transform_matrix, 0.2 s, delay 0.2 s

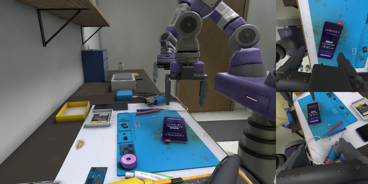R 421 -96 125, 18 64 -74, 96 -26 0, 94. L 422 147 104, 0 0 -100, 97 -24 0, 94. Camera 605 642 284, -7 -96 -28, -100 8 -2
right matrix: 0.197 0.964 0.176 0.421 0.717 -0.264 0.645 -0.096 0.669 0.000 -0.744 0.125; gripper: 0.094
left matrix: 0.244 0.970 0.003 0.422 0.970 -0.244 0.002 0.147 0.003 0.002 -1.000 0.104; gripper: 0.094

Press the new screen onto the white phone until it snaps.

right matrix: 0.197 0.964 0.177 0.420 0.717 -0.265 0.644 -0.096 0.668 0.000 -0.744 0.125
left matrix: 0.243 0.970 -0.004 0.409 0.970 -0.243 -0.002 0.148 -0.003 -0.003 -1.000 0.124
